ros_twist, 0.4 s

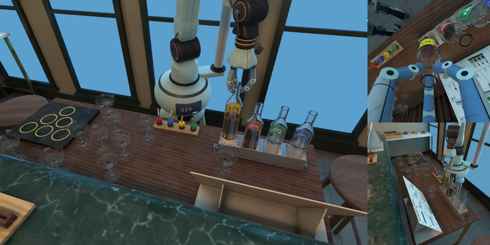R 386 97 305, 1 -1 -100, 100 -5 1, 19, tips 0 -18 146, 15 9 146, -15 9 146. Base. Camera 1004 -227 714, -75 16 -64, 21 98 -1

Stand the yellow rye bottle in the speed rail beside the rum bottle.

twist: {linear: {x: 0.008, y: 0.003, z: -0.073}, angular: {x: 0.02, y: -0.02, z: 0.00}}
gripper: {position: 0.020}
thumb: {thumb_x: 0.000, thumb_y: 0.000, thumb_z: 0.000}
index: {index_x: 0.000, index_y: 0.000, index_z: 0.000}
middle: {middle_x: 0.000, middle_y: 0.000, middle_z: 0.000}
cmd_vel: {linear: {x: 0.000, y: 0.000}, angular: {z: 0.000}}
